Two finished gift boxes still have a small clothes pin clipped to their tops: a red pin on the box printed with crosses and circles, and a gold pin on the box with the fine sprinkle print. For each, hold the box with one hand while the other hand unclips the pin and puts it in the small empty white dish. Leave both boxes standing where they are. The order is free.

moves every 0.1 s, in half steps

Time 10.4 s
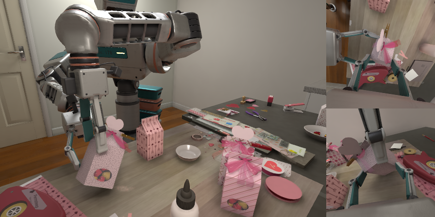C519 R456574359558536427422501438099e364546472 L458558353504600493565492425073e519488413

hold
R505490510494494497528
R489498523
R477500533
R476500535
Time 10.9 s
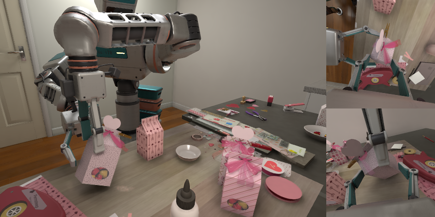C519 R454574363560534428423500437127e361548473 L455559356500600499564499423072e518489412

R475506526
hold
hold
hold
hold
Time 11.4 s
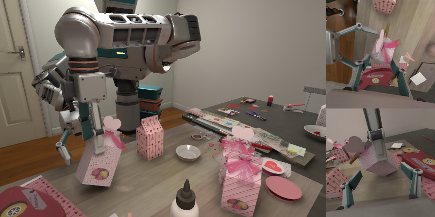C519 R452575365560534428423500436128e356551475 L455560356500600500564500423072e518490412

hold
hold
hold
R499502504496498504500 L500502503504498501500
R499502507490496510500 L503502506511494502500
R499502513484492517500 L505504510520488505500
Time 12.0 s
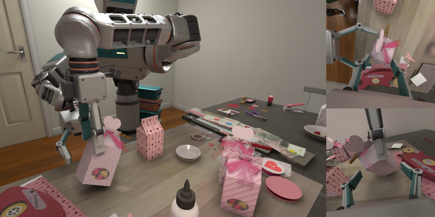C519 R452575366560534428424497435128e355551475 L455560356499600502565502424072e518490412

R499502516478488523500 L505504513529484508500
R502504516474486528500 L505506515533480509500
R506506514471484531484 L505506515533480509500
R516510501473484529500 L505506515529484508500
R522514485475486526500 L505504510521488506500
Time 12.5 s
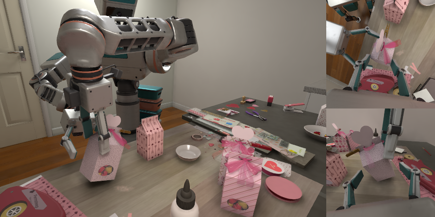C519 R452576368561532428433473431111e353550476 L456561359492597522573521435072e514493411

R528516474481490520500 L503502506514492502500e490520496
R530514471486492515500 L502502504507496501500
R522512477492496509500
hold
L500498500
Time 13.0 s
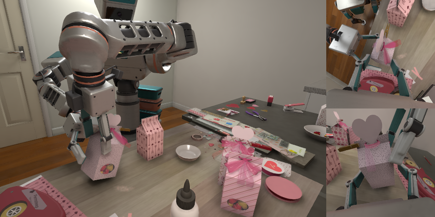C519 R457578364562531428440460431112e360546472 L457561360490596527575525439072e513495410

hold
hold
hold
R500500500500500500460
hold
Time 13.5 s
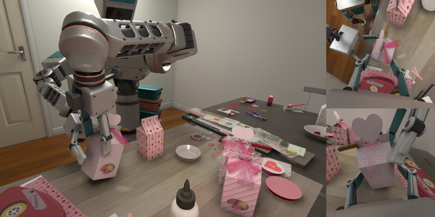C519 R457578363562531428440459431103e360546472 L457561360490596527575525439072e513496410

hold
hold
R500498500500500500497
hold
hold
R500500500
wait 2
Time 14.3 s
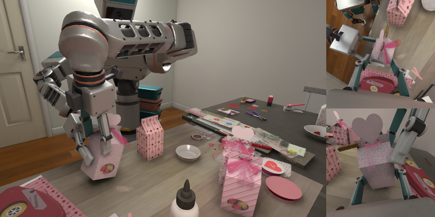C519 R457578363562531428440459431073e360546472 L457561360490596527575525439073e513495410

L500500500500500500531
hold
hold
hold
hold
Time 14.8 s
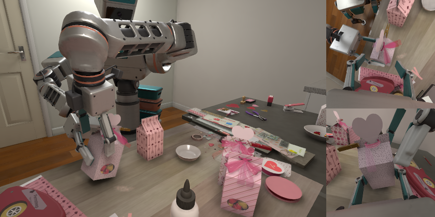C519 R457578363562531428440459431072e360546472 L457561360490596527575525439104e513495410

hold
L501496501
L504486501496504499500
R499498499501500499500 L507468501489508498500
R500492497505502494500 L509446503480512495500
R500486494511506488500e503484494 L511428502474514492500
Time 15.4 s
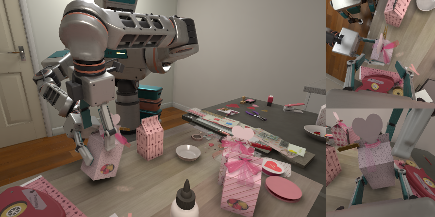C519 R457578363562531428439461431072e360546472 L458556360493597521572520434104e515492411

R501480493518510484500e504482493 L514416502470516491500
R501474490523512478500e507480493 L524412509470518491500
R502468489528514474500e508482491 L540414521470518491500
R504464487529514472500e510482493 L553430537476514494500
R504466487529514472500 L565454548
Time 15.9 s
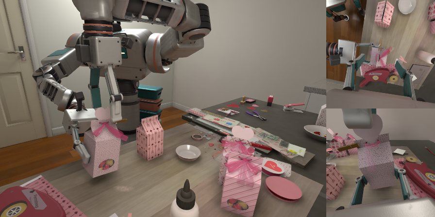C519 R458572361561534428429484432072e362542471 L464540364500600501565501424104e527481417

R502472489526512475500 L564478549493504499460
R501478490521510481500 L554492542499502499460
R501484493514506488500 L536498531501502499460
R501490496507504493500 L519498518501500499460
L509500508503500500460
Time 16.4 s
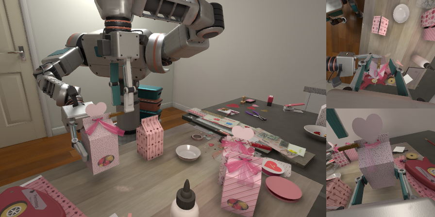C519 R458568360561536429424500435072e363540470 L473538371500600499564499423056e539479422

L503500503503500500470
hold
L500500500500500500500
hold
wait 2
L499510501
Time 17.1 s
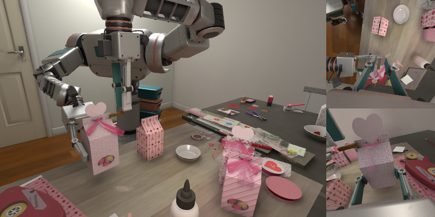C519 R458568359561536429424500435072e363540470 L473538371500600500564500423030e540479422

L500522503e504516496
L500530503
R500500500 L501532501
L501524501
hold
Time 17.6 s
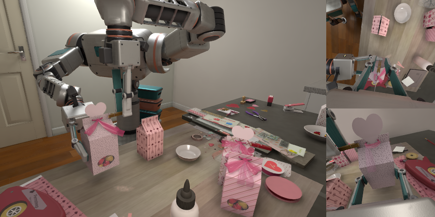C519 R458569359561536429424500435072e363540470 L473543372500600500564500423030e541482422

hold
hold
L500502500
L500502500500500500470
hold
hold
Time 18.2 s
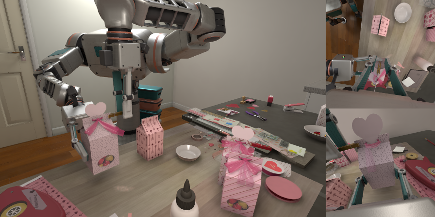C519 R458568359561536429424500435072e363540470 L473544372500600500564500423026e541483422

hold
hold
hold
hold
hold
L512498511
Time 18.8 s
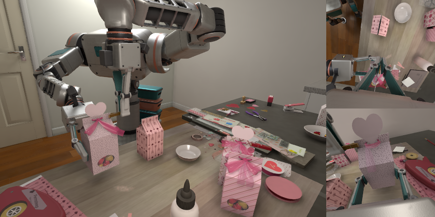C519 R458568359561536429424500435072e363540470 L473544372500600500564500423003e541483422

L529498522
L553500537
L574508547499500501500e583526540
L593526547497500503500
L607548543497500506500
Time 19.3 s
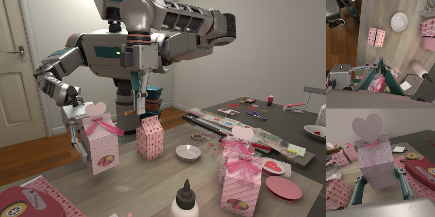C519 R458569360561536429424500435072e363540470 L486546379499600498564499423003e553486428

L614560539496500507500
L616566538496500507500
L616568538495500506500
L617570536495500506500
L616572535495500506500
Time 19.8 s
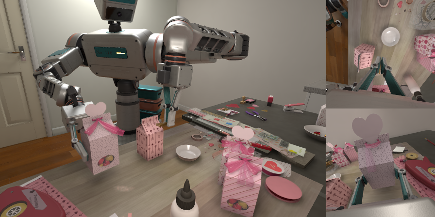C519 R458568359561536429424500435072e363540470 L509559387494600494564500423003e574500444

L614574533493500507500
L604586532495500506500
L590598527496500504500
L561604519497500503500
L534602510
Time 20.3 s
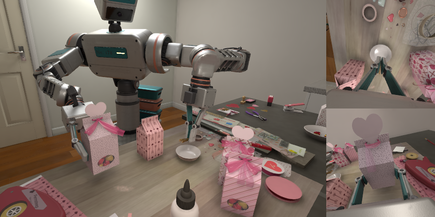C519 R458568360561536429424500435072e363540470 L527577392490599491564500423003e586514462

L514586505
L504564501
L501538501
L500520500500500500511
L500510500500500500500
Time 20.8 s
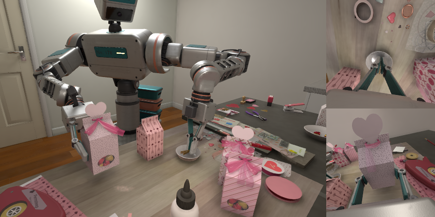C519 R458568360561536429424500435072e363540470 L528588392490599491564500423003e587516464

hold
hold
hold
hold
hold
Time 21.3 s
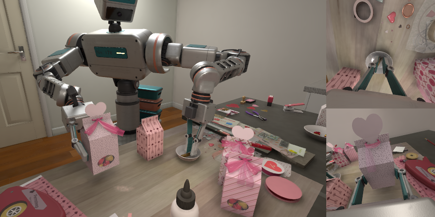C519 R458568359561536429424500435072e363540470 L528588392490599491564500423015e587516464

L500482500
L500458500
L500424500
L500396500
L494376497
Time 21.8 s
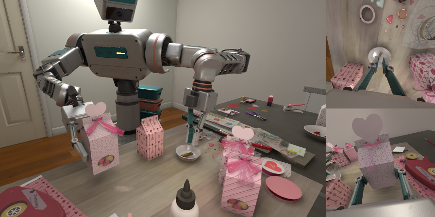C519 R458568359561535429424500435072e363540470 L528576392489599491564500424015e587516465

L484366493501500499540
L463370481501500499540
L438382469503500497540
L411406457504500496540
L392428448505500494540e425408399
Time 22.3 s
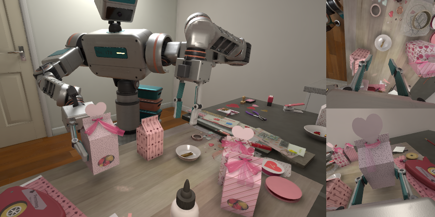C519 R458568360561535429424500435072e363540470 L518552387491599492564500423062e582507454

L381444443505500494539e413410394
Re500496500 L375452440504500496500e401420398
L372452440504500496500e394424406
L372452440503502497500e384430413
L372454440501500496500e376432422
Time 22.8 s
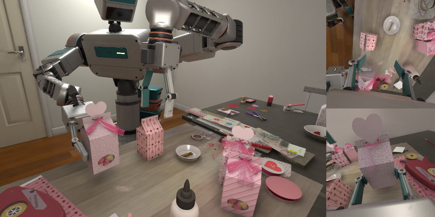C519 R458568360561535429424500435072e363540470 L493542375495600496564500423098e562489434

L372456437501500496500e371444427
L372454440501500496500
L374454441503500497500
L374456439504500496500
L378464440
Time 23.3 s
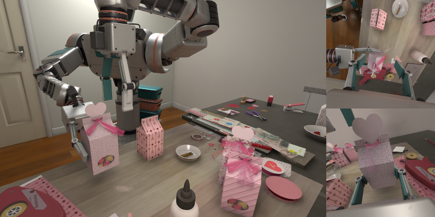C519 R458569359561536429424500435072e363540470 L468533363498600500564501423098e534478420

L397496449501500496500
L420536463e406522469
L451576476
L477600487
L493608493
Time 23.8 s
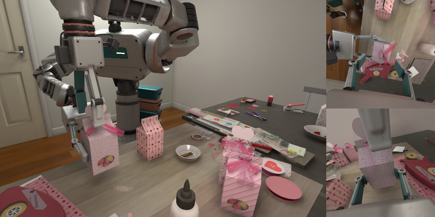C519 R458569359561536429424500435072e363540470 L455543356500600500564500423098e516481414

L499606499
L500592500e514546488
L501574501e510538490
L503546500e508526494
L503524500
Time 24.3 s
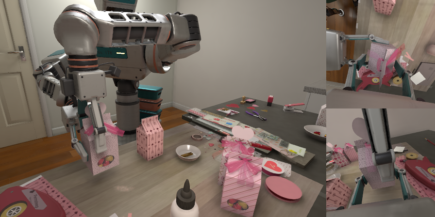C519 R458568359561536429424500435072e363540470 L455559356500600500564500423098e518489412

L500510500500500500500
hold
hold
L500500500500500500472
hold
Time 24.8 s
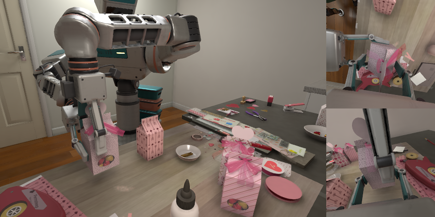C519 R458568360561536429424500435072e363540470 L455560356500600500564500423097e518490412

hold
R500500500
hold
hold
L500500500500500500497
hold
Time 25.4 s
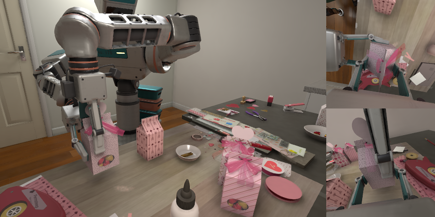C519 R458568360561536429424500435073e363540470 L455560356500600500564500423071e518490412

hold
R500500500500500500540
R500500500500500500540
R500500500500500500540
R500500500500500500538
hold
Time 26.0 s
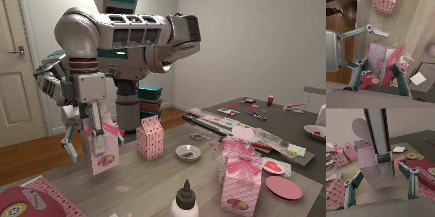C519 R458568360561535429424500435118e363540470 L455560356500600500564500423070e518490412

hold
R496502504 L501500501500498500500
R489504514 L503502500500492500500
R475508529 L508504497500482500500
R462510546 L513506495500470500500
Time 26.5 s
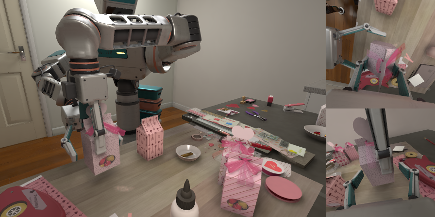C519 R456569362560536429424500435118e361541471 L456560356500600500569500427070e518490412

R451512558499500499500 L518508495500460500500
R445514567 L521508495500454500500
R450512562499502499500 L522510494500452500500
R459510549 L522510494500450500500e514502502
R473506535499500499500 L524510492500450500500e514502502
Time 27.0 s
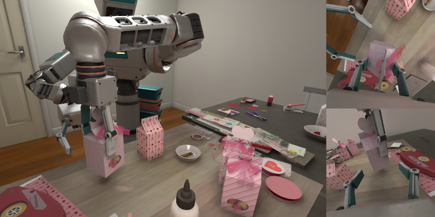C519 R446572374560535428423500436118e346551478 L460562355500600500588500453070e520489413

R485504519 L525512494500450500500
L524516492500450500500
L522518494500450500500
L521530495500456500500
L517546497500464500500
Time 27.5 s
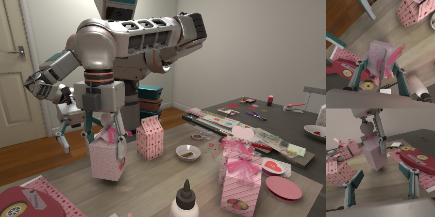C519 R445572375560534428423500436118e343553480 L465566354500600500599500484070e523489413

L511554497500476500500
L506552497
L504538498500494500500
L501524499
hold
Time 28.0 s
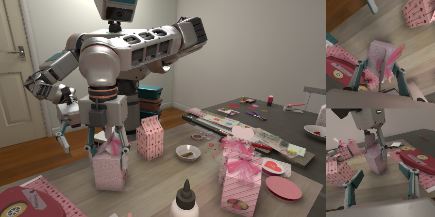C519 R445572375560534428423500436118e343553480 L466574353500600500600500492070e523492413

hold
hold
hold
hold
L500500500500500500529
hold
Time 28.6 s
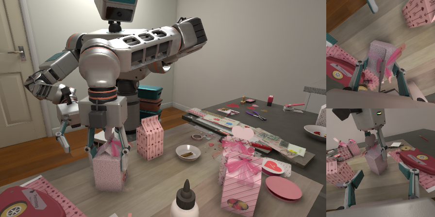C519 R445572375561534428423500436118e343553480 L466575353500600500600500492075e523492413

hold
hold
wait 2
R500492500 L500490500
R500476500 L500472500
R500450500e490466488 L500444500e504478507
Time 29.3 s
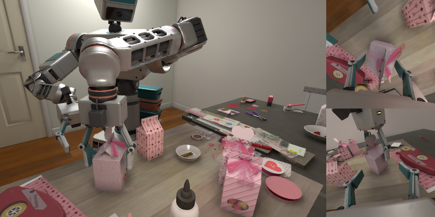C519 R445571375561534428423500436118e343552479 L466574353500600500600500492100e523491413

R500420500 L500412500e502464510
R500396500 L500384500e500452514
R500378500 L501368501e496440519
R507372501 L517368505500502500506e506442520
R519370504500498500500 L545382507500506500500e529450525
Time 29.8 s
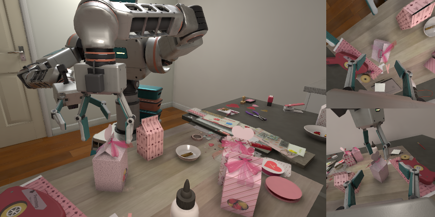C519 R445551375560534428423500436118e340540475 L466552353500600500600500492100e523482416

R547386511500492500500 L582412512501512499500e560470529
R580414517500488500500 L615448515501516499500
R608448522500484500500 L632480517501518499500
R625472525500480500500 L642496518500520500500
R631490527500480500500 L645502518500520500500e610526541
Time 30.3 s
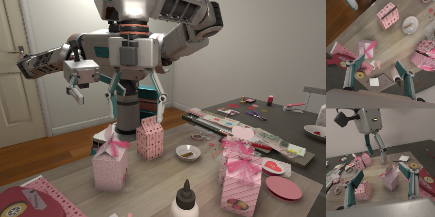C519 R460535378566534433429500430118e349529469 L487541356500600499598500482106e540479422

R634502530500480500500 L646502520501520499500e603532545
R621522526500482500500 L645504521503520500500e593536544
R594550520500486500500 L646504520501520499500e589538548
R561566514500490500500 L646504520501520499500e582540550
R533568509 L645504518501522499500
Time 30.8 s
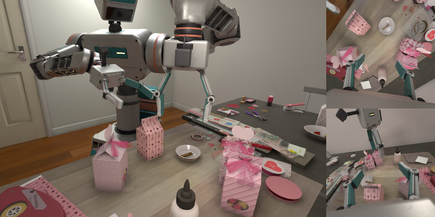C519 R482541383573535441437500422118e364530467 L517541360500600499595500468106e560486432

R514550502 L643506520501522499500
L643504520501520499500
R501512501 L642504521501520499500
L636504519501518499500
L621506515501516499500
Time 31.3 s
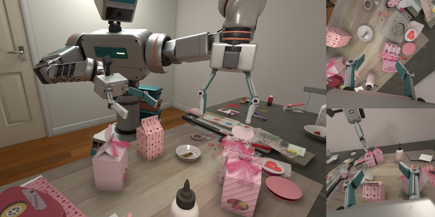C519 R484547384574534442438500421118e366534468 L545542364499600500589500455106e572494442

L595504513501514499500
L565502509
L536500506
L517502502499502499500
hold
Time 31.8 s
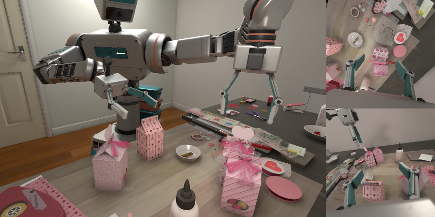C519 R484547384574534442438500421118e366534468 L558543366500600500586500449106e576497446

hold
hold
L500514500
L500530500
L500558500
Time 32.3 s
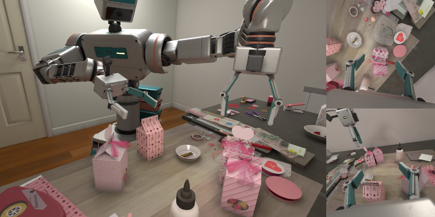C519 R484547384574534442438500421118e366534468 L559544366500600500586500449106e576498447

L500578500
L500596500
L500602500
L500604500
L501600501e504530504
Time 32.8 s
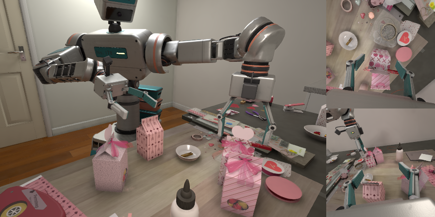C519 R484547384574534442438500421118e366534468 L558562366500600500586500449106e578502448

L501582501
L500560500
L500536500
R500500500 L500520500
hold
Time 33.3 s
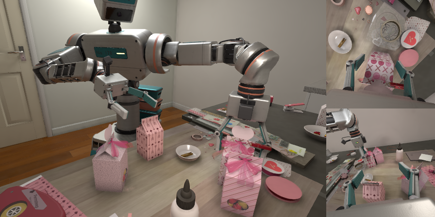C519 R484547384574534442438500421118e366534468 L559574366500600500586500449106e578506448

hold
hold
L500500500500500500464
hold
hold
hold
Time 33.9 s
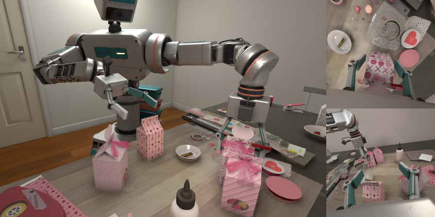C519 R484547384574534442438500421118e366534468 L559575366500600500586500449088e578506448

hold
hold
hold
hold
L501482501
L500460503
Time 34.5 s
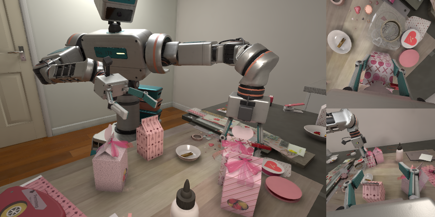C519 R484547384574534442438500421118e366534468 L559574366500600500586500449072e578506448

L500424503
L499396504
L500374506
L499362507
L486358509e487460485
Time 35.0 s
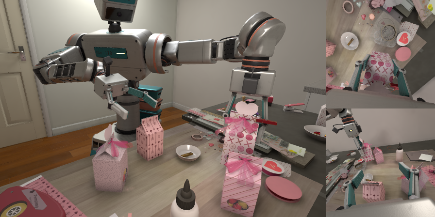C519 R484547384574534442438500421118e366534468 L559555367500600499586500449072e578502449

L466364512501502499500e481456482
L433388519501504499500e478458482
L402416526501508499500
L376450529501508499500
L364474531503510500500
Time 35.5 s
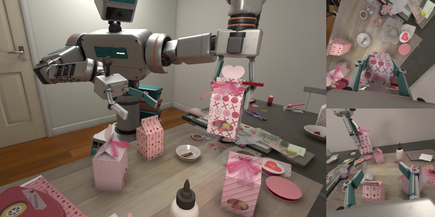C519 R484547384574534442438500421118e366534468 L545533371500600499585499447072e575494446

L359490532501510501500e474468478
L357498533501510501500e470472474
L357500533501508501500e465474470
L358502534501508501500
L361502537500508503500
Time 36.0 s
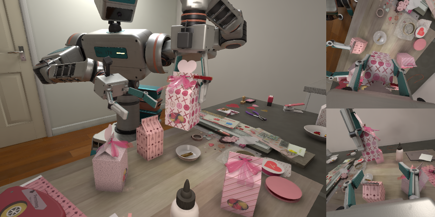C519 R484547383574534442438500421118e366534468 L517532377501600500581499441072e568487440

L370506542500508503500
L381510547e460474473
L395512553e468482478
L417512551
L438510543
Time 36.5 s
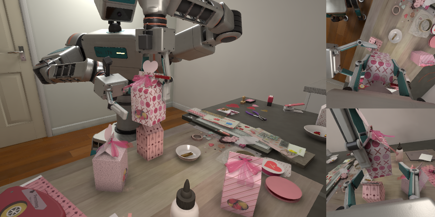C519 R484547383574534442438500421118e366534468 L493534386501600500579499439072e560482435

L461506529
hold
hold
hold
hold
